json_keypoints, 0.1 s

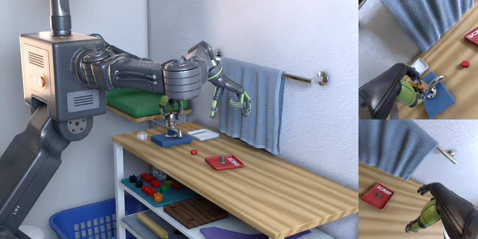R 420 -351 223, -1 1 -100, 94 -33 -1, 93, tips 15 -7 124, 24 101 125, 7 101 126, -10 40 66, -22 39 60. L 488 64 106, 0 1 -100, -98 21 0, 33, tips 14 -22 124, 24 -70 125, 5 -69 125, -10 -43 56, -22 -42 51. Base. Camera -691 -1605 681, 57 78 -28, 81 -59 0
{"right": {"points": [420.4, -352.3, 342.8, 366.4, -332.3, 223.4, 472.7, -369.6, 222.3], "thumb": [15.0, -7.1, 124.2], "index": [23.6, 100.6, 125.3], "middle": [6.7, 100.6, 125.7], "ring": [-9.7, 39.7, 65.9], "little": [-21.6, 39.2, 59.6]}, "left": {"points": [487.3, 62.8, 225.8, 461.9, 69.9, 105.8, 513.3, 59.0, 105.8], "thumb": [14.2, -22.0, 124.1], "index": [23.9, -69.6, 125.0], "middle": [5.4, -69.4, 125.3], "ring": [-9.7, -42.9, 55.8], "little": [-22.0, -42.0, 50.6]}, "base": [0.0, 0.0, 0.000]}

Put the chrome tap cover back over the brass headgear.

{"right": {"points": [420.4, -352.7, 342.5, 366.6, -332.8, 223.1, 472.4, -369.9, 221.9], "thumb": [15.3, -6.8, 124.4], "index": [23.9, 101.0, 125.4], "middle": [6.7, 100.8, 125.7], "ring": [-9.8, 39.9, 65.2], "little": [-21.1, 39.2, 59.8]}, "left": {"points": [487.4, 62.6, 223.7, 469.3, 68.0, 103.7, 506.1, 60.2, 103.7], "thumb": [15.7, -38.5, 120.3], "index": [23.2, -63.1, 123.3], "middle": [5.6, -60.5, 122.4], "ring": [-9.8, -43.1, 55.7], "little": [-21.4, -41.1, 51.2]}, "base": [0.0, 0.1, 0.000]}
